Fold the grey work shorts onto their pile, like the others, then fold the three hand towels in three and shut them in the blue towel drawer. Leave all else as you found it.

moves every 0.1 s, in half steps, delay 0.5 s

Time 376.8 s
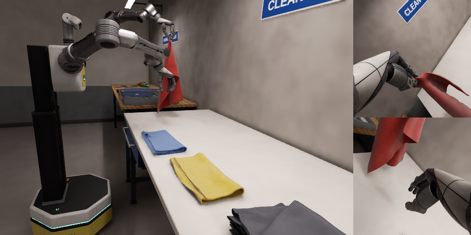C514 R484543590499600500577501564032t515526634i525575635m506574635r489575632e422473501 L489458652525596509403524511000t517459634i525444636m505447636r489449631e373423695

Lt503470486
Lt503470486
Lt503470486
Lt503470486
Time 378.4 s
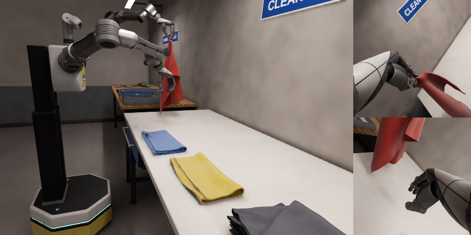C514 R484543590499600500577501564032t515526634i525575635m506574635r489575632e422473501 L489458652525596509403524511000t517459634i525444636m505447636r489449631e373423695

Lt503470486
Lt503470486
Lt503470486
Lt503470486
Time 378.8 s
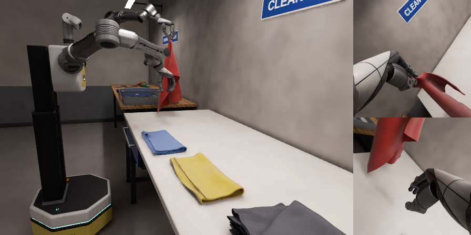C514 R484543590499600500577501564032t515526634i525575635m506574635r489575632e422473501 L489458652525596509403524511000t517459634i525444636m505447636r489449631e373423695

Lt503470486
Lt503470486
Lt503470486
Lt503470486
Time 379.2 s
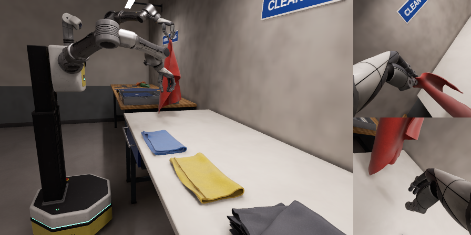C514 R484543590499600500577501564032t515526634i525575635m506574635r489575632e422473501 L489458652525596509403524511000t517459634i525444636m505447636r489449631e373423695

Lt503470486
Lt503470486
Lt503470486
Lt503470486
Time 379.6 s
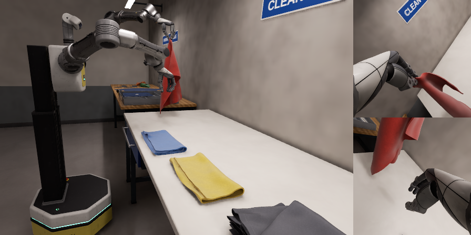C514 R484543590499600500577501564032t515526634i525575635m506574635r489575632e422473501 L489458652525596509403524511000t517459634i525444636m505447636r489449631e373423695

Lt503470486
Lt503470486
Lt503470486
Lt503470486
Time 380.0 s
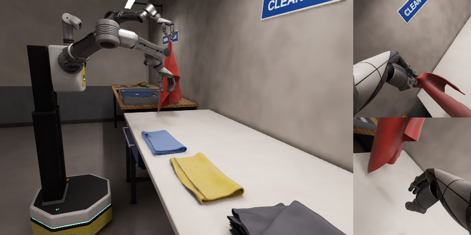C514 R484543590499600500577501564032t515526634i525575635m506574635r489575632e422473501 L489458652525596509403524511000t517459634i525444636m505447636r489449631e373423695

Lt503470486
Lt503470486
Lt503470486
Lt503470486
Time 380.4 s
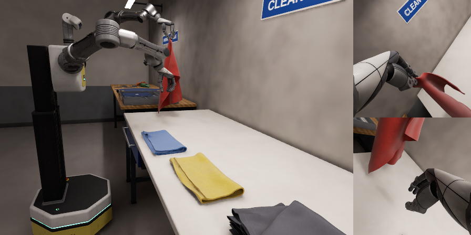C514 R484543590499600500577501564032t515526634i525575635m506574635r489575632e422473501 L489458652525596509403524511000t517459634i525444636m505447636r489449631e373423695

Lt503470486
Lt503470486
Lt503470486
Lt503470486
